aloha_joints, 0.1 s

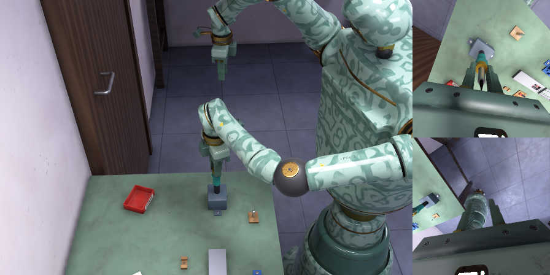R joints 147 -11 130 124 36 55 115, 331 -421 1083, 0 0 -100, -48 -88 0, 32. L joints 77 -13 -79 63 105 -116 -64, 452 -125 954, 1 0 -100, -7 100 0, 23. Torso joints 362. Base. Camera 714 790 1932, -19 -72 -67, -96 28 -4
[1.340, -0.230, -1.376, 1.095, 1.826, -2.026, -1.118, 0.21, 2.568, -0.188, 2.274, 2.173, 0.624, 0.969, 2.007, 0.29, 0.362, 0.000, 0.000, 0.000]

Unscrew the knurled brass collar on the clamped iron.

[1.367, -0.229, -1.416, 1.096, 1.857, -1.985, -0.646, 0.00, 2.569, -0.184, 2.273, 2.173, 0.624, 0.967, 2.004, 0.29, 0.362, 0.000, 0.000, 0.000]
